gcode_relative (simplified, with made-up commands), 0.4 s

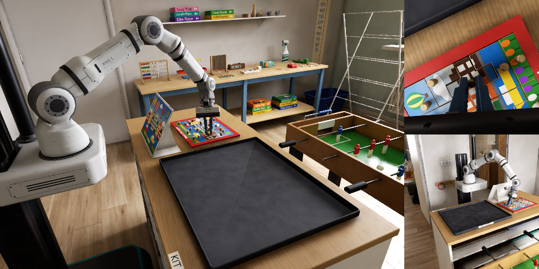R 631 155 35, -10 -29 -95, -94 33 0, 10. Base. Camera 235 -861 536, 30 85 -42, 93 -36 -5

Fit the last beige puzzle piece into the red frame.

G91 G1 X0.3 Y0.1 Z-0.3 A0.0 B0.0 C0.0 S25.2
